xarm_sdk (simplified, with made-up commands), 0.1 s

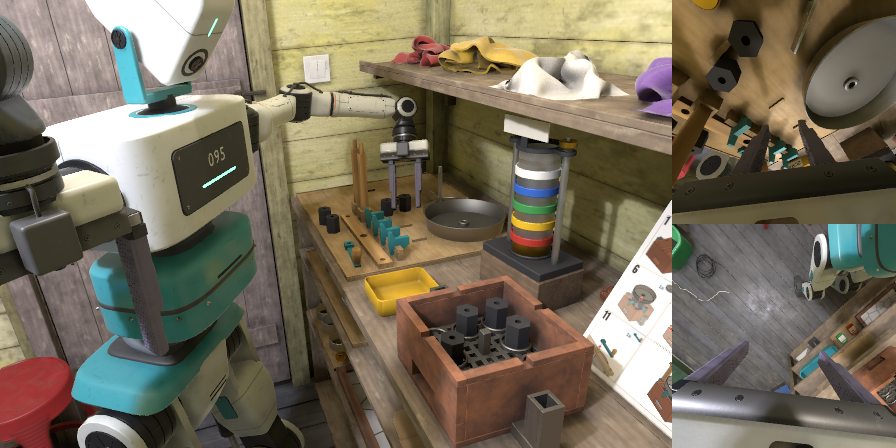R 240 -399 1137, 0 0 -100, 34 94 0, 128. L 336 576 923, 9 -47 -88, 100 5 8, 53. Base. Camera 557 -632 1403, -30 87 -40, 95 30 -7
right.set_servo_cartesian([240.3, -399.5, 1137.3, 179.9, -0.2, 160.1])
right.set_gripper_position(850)
left.set_servo_cartesian([336.2, 576.0, 923.2, 174.9, 28.2, 90.4])
left.set_gripper_position(351)
base.move(0.0, 0.0, 0.0)

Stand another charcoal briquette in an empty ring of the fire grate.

right.set_servo_cartesian([240.2, -399.6, 1137.3, 179.9, -0.2, 160.1])
left.set_servo_cartesian([302.4, 619.1, 931.1, 178.4, 28.2, 93.9])
